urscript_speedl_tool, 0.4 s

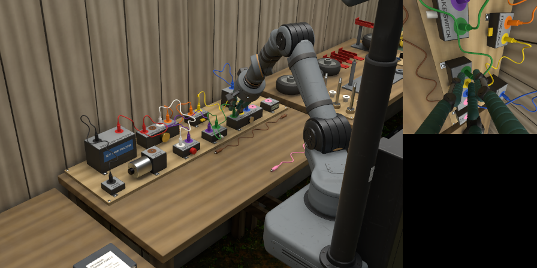R 138 848 1662, -22 82 53, -96 -28 4, 21. Base. Camera 937, 0 50 87, 100 -1 0

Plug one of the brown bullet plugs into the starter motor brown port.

speedl(in_tool([0.013, -0.013, -0.098, 0.06, 0.06, -0.16]), a=5)
rq_move(213)
set_base([0.000, 0.000, 0.000])
